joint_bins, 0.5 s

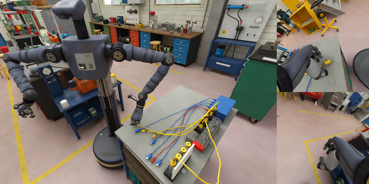R joints -9 88 -38 126 29 -81 152, 291 -481 122, 11 3 -99, -4 -100 -4, 17, tips 17 25 106, 17 69 108, 6 43 74, -10 40 66, -21 40 59. L joints -8 82 -63 120 -32 -23 99, 243 312 34, -6 -8 -99, -94 35 3, 13, tips 17 -27 106, 17 -68 108, 6 -43 75, -10 -40 66, -22 -39 59. Torso joints 894. Base. Camera 901 412 807, -81 -7 -59, -6 100 -4

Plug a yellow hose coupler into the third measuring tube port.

128 128 128 128 128 128 128 44 128 128 128 128 128 128 128 128 128 128 128 128 128 128 128 135 118 121 115 122 132 131 35 128 128 128 128 128 128 128 128 128 128 128 128 128 128 128 128 128 128 128
